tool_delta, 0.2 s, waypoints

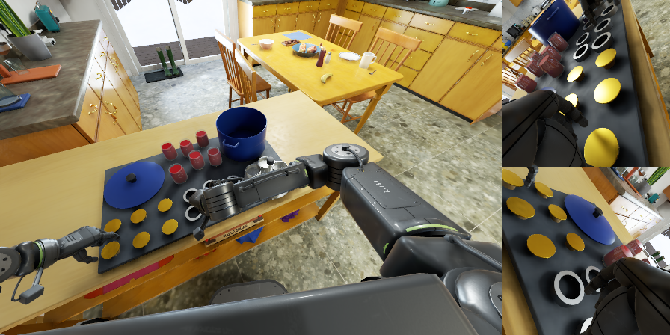R -147 511 226, 0 100 2, -80 -1 60, 36, tips 13 6 105, 13 73 106, 5 37 63, -9 34 56, -17 33 50. L -416 532 125, 1 100 1, -54 2 -84, 36, tips 13 -6 105, 13 -73 106, 5 -37 63, -8 -34 55, -18 -33 50. Base. Camera 583, 0 78 62, 100 0 0

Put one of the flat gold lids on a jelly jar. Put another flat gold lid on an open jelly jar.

R561545508499501486501t500500500i500500500m500500500r500500500l499500500 L500500500500500500501t500500500i500500500m500500500l501500499 B500500500
